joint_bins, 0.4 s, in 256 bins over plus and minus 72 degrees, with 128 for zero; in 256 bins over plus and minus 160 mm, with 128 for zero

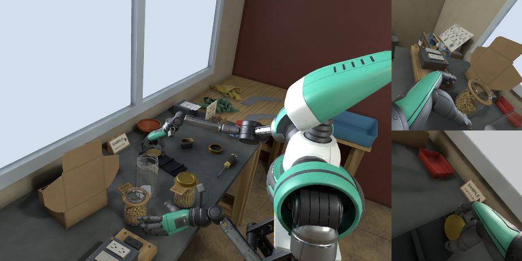R joints 42 40 -28 66 50 -55 -5, 626 -366 26, 1 0 -100, 99 14 1, 71, tips 15 6 125, 23 91 126, 6 92 125, -10 40 65, -21 39 59. L joints -8 13 -35 120 -53 -56 136, 468 71 90, 80 -46 -38, -50 -87 1, 96, tips 15 12 123, 21 -106 124, 4 -106 125, -13 -107 122, -28 -104 102. Torso joints 317. Base. Camera 232 819 862, 15 -86 -49, -97 -23 11

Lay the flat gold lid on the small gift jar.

128 128 128 128 128 128 128 191 128 132 128 128 123 128 128 124 128 128 128 128 128 128 128 128 128 128 128 128 128 128 255 128 128 128 128 128 128 128 128 128 128 128 128 128 128 128 128 128 128 128
